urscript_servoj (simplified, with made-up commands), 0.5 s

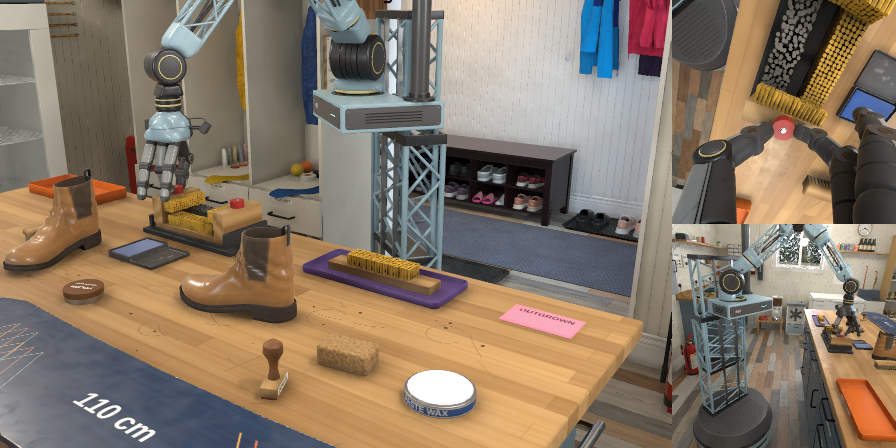R joints -48 42 -21 102 22 41 -43, 625 361 117, 0 0 -100, 53 85 0, 24, tips 0 -26 175, 30 98 176, 0 22 178, -30 98 176. Torso joints 634. Base. Camera 648 2029 530, -23 -92 -31, -97 25 -1
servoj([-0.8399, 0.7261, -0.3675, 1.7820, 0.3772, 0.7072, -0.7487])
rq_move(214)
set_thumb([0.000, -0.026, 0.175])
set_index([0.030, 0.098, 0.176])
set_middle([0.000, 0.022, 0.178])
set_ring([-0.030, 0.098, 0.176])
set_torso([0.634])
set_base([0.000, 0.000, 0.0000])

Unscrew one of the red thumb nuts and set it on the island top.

servoj([-0.6449, 0.6943, -0.1017, 1.7792, 0.1140, 0.6858, -1.5771])
rq_move(238)
set_thumb([0.000, -0.007, 0.168])
set_middle([0.000, -0.008, 0.164])
set_base([0.000, 0.000, -0.0003])
